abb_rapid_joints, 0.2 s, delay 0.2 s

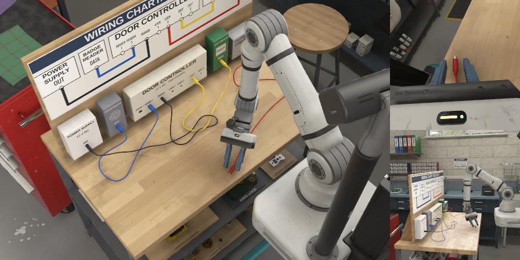R joints 6 50 127 -131 -53 -165, 346 107 21, -44 65 -62, 89 43 -17, 34. Torso joints 580. Base. Camera -303 753 1517, 46 -35 -81, -63 -77 -3
MoveAbsJ [5.8,50.1,127.5,-130.8,-53.3,-165.4], vmax, fine, tool0;
g_MoveTo 33.9;
Set_torso [580.0];
Set_base [0.0,0.0,0.0];

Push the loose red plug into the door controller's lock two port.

MoveAbsJ [5.8,50.5,127.4,-130.6,-53.1,-165.7], vmax, fine, tool0;
g_MoveTo 0.3;
Set_base [-0.1,0.0,0.0];
